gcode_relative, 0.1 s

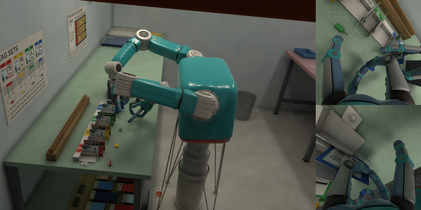R 427 -101 34, -26 7 -96, -97 0 26, 0, tips 0 -5 110, 76 0 122, 0 6 110, -75 0 122. L 364 -5 43, 72 -1 -69, 69 0 72, 2, tips 0 8 111, 76 0 121, 0 -8 111, -76 0 122. Base. Camera 227 1302 788, 0 -89 -46, -100 -5 8

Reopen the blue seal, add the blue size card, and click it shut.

T1 G91 G1 X3.0 Y0.4 Z5.8 A1.0 B2.9 C-0.3 S0.0
T2 G91 G1 X2.1 Y-1.2 Z2.3 A0.0 B0.0 C0.0 S0.0
